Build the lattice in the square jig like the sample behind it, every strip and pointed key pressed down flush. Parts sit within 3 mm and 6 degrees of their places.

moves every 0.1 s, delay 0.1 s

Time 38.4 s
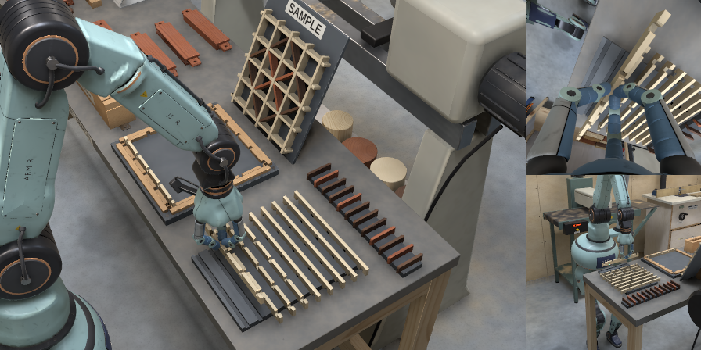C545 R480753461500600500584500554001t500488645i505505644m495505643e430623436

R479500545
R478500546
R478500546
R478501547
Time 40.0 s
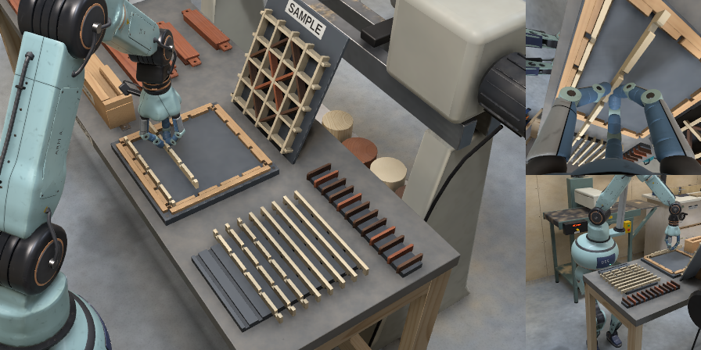C545 R445755533500600499584500554001t500488645i505505644m495505643e429636470

R499511501
R500508500
R501505500
hold
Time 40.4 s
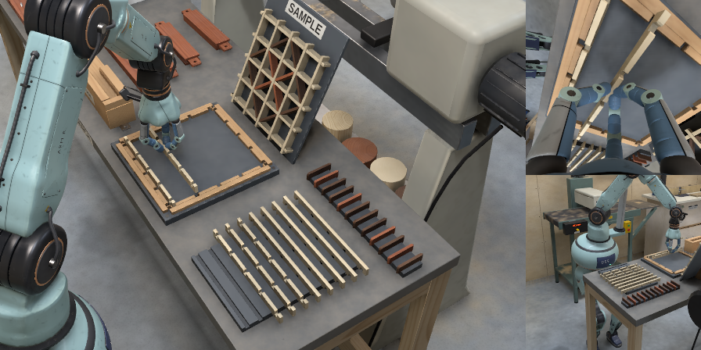C545 R445759533500600499584500554001t500488645i505505644m495505643e429638472

hold
hold
R500501500499500500500
R500503500498501501500
R500504501498501502500
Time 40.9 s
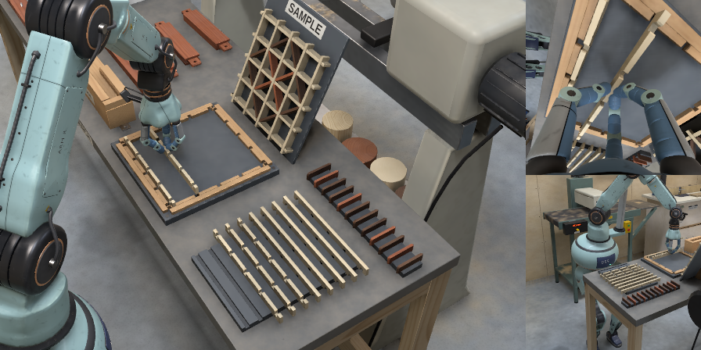C545 R445760533500600499584500554001t500488645i505505644m495505643e429638472

R501504501
R501504500
R500505500
R500506500
